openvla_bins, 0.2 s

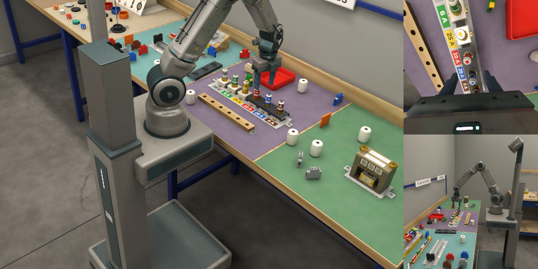R 248 -201 1644, -2 78 62, 84 -32 43, 62. Base. Camera 968, 3 -79 -62

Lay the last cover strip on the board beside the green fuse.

101 103 153 127 156 149 144 128 128 128
